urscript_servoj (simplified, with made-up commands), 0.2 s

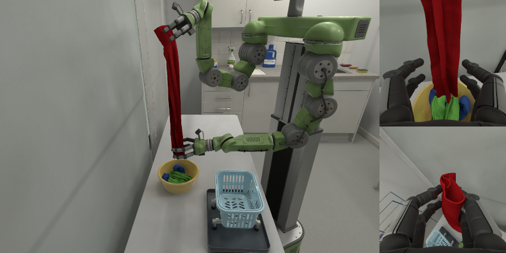R joints 0 33 60 85 80 -140 172, 595 -94 746, 84 42 -35, 24 -86 -46, 0, tips 20 -5 147, 18 9 148, -18 8 148, -18 -7 148. L joints -26 -18 32 74 -154 12 -129, 589 -77 223, 84 -51 -18, -53 -84 -10, 75, tips 18 45 146, 18 -46 147, -18 -46 147, -18 46 146. Torso joints 789. Base. Camera 904 804 821, -36 -82 -45, -91 41 -2
right: servoj([0.0003, 0.5769, 1.0536, 1.4868, 1.3937, -2.4405, 3.0068])
right: rq_move(255)
right: set_thumb([0.020, -0.005, 0.147])
right: set_index([0.018, 0.009, 0.148])
right: set_middle([-0.018, 0.008, 0.148])
right: set_ring([-0.018, -0.007, 0.148])
left: servoj([-0.4566, -0.3118, 0.5670, 1.2974, -2.6850, 0.2147, -2.2473])
left: rq_move(103)
left: set_thumb([0.018, 0.045, 0.146])
left: set_index([0.018, -0.046, 0.147])
left: set_middle([-0.018, -0.046, 0.147])
left: set_ring([-0.018, 0.046, 0.146])
set_torso([0.789])
set_base([0.000, 0.000, 0.0000])

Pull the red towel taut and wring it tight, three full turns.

right: servoj([0.0003, 0.5764, 1.0527, 1.4889, 1.3925, -2.4397, 3.0053])
right: rq_move(254)
right: set_thumb([0.019, 0.033, 0.117])
right: set_index([0.018, -0.044, 0.100])
right: set_middle([-0.018, -0.043, 0.100])
right: set_ring([-0.018, 0.043, 0.101])
left: set_index([0.018, -0.045, 0.147])
left: set_middle([-0.018, -0.045, 0.147])
set_base([0.000, 0.000, -0.0002])
